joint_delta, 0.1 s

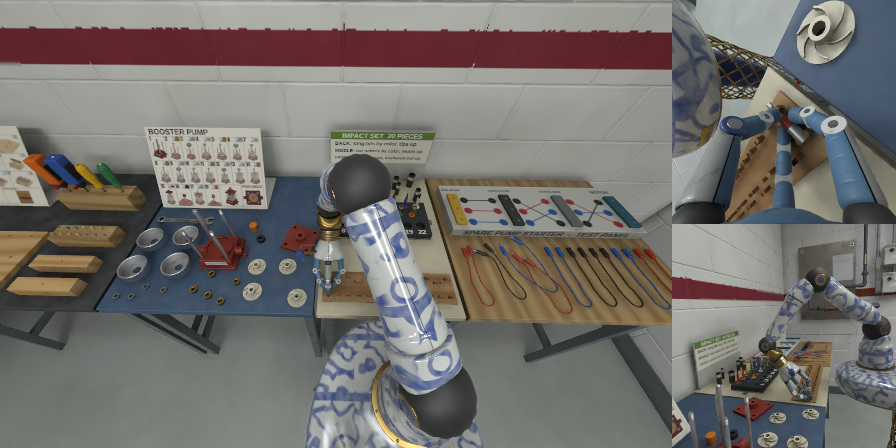R joints -30 46 -9 101 21 71 8, 343 186 28, -62 0 -79, 79 1 -62, 10, tips 0 -12 146, 12 6 146, -12 6 146. Torso joints 538. Base. Camera 16 153 727, 63 2 -78, 3 -100 0

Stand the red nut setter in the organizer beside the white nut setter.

R498485497507494499500490t500502499i495499498m504498498 B500500500
